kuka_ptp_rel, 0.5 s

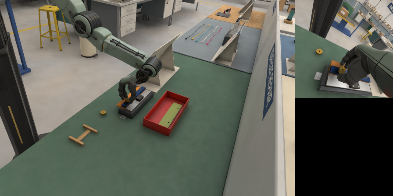R joints 47 43 34 14 -111 -157, 445 -352 75, 0 0 -100, -36 93 0, 30, tips 20 32 149, 30 81 150, 8 81 149, -13 48 80. Torso joints 825. Base. Camera 118 -1179 712, 38 72 -57, 91 -41 10

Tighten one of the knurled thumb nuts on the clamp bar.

PTP_REL {A1 0.29, A2 -0.33, A3 0.65, A4 0.46, A5 -0.11, A6 0.73}
GRIP(20.4)
SET_thumb({thumb_x -1.0, thumb_y 2.0, thumb_z 0.1})
SET_index({index_x -0.5, index_y -6.6, index_z 0.1})
SET_middle({middle_x 0.0, middle_y -5.7, middle_z 0.1})
